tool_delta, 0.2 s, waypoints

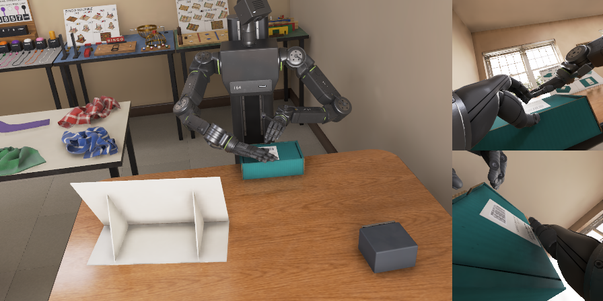R 54 876 1494, 38 91 -16, 84 -41 -36, 19, tips 47 87 62, 20 109 93, 4 128 86, -14 122 82, -34 103 71. L 100 827 1623, -48 54 -70, -10 76 65, 32, tips 13 -17 104, 18 -61 105, 3 -61 105, -11 -62 102, -23 -63 92. Base. Camera 1666, -4 47 88, 100 8 0

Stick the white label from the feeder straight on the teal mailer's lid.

R500499499500500500498t500500500i500497502m500500500r500500500 L492512511520501514501t500500500m501500500r500499500l500499500 B500500500
